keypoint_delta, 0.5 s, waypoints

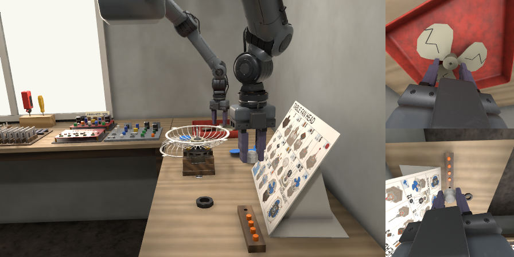R 132 266 716, 0 100 0, -99 0 -16, 30. L 130 417 1651, 0 100 0, -85 0 52, 51. Base. Camera 473, -1 26 97, 100 4 0

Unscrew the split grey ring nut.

R500500500470500495529500504 L475465401525501539473501460
